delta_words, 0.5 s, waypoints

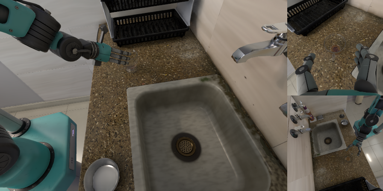R -140 361 504, 47 62 63, 80 0 -60, 99, tips 0 -57 122, 19 56 123, 0 56 123, -19 56 123. Camera 1416, -6 79 60, 100 8 0

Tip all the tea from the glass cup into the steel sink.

R right 5 down 8 away 6 open 1t500499500i500500500m500500500r500500500
